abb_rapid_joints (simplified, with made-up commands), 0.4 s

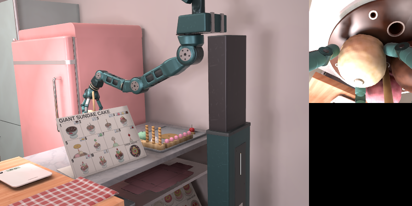R joints -7 57 51 8 -66 -170, 712 125 203, 0 25 -97, -100 -3 -1, 76, tips 0 -44 152, 41 24 153, -41 24 152. Torso joints 751. Base. Camera -756 1314 563, 62 -76 -16, -78 -63 -4
MoveAbsJ [-6.8,57.0,50.9,8.1,-66.3,-170.1], v10, fine, tool0;
g_MoveTo 75.8;
Set_thumb [0.0,-44.0,152.2];
Set_index [41.1,23.7,152.6];
Set_middle [-40.9,23.6,152.3];
Set_torso [750.9];
Set_base [0.0,0.0,0.0];

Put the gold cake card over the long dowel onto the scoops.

MoveAbsJ [-6.8,58.5,52.6,7.9,-69.4,-169.7], v60, fine, tool0;
g_MoveTo 82.2;
Set_thumb [0.0,-49.1,152.2];
Set_index [44.1,25.7,152.5];
Set_middle [-42.5,25.0,152.2];
Set_base [0.2,0.0,0.0];
